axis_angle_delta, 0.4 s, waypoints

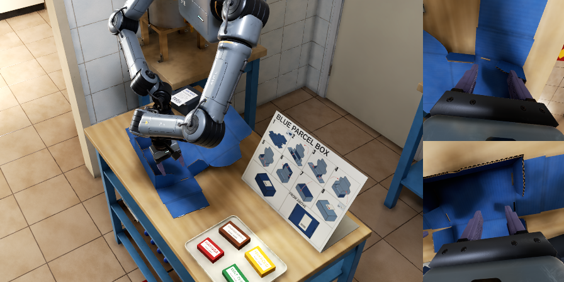R 211 -61 90, 8 0 -100, -1 -100 0, 50. L 239 108 92, -22 0 -97, 97 -2 -22, 66. Base. Camera 659 1280 1282, -34 -68 -65, -89 45 0

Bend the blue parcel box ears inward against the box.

right position: -5.1 -6.4 2.6; rotation: -0.02 -1.00 0.01 7.7; gripper: 4.0
left position: -0.3 0.2 -0.4; rotation: 0.34 0.93 0.14 1.0; gripper: 6.6
base: 0.0 0.0 0.0
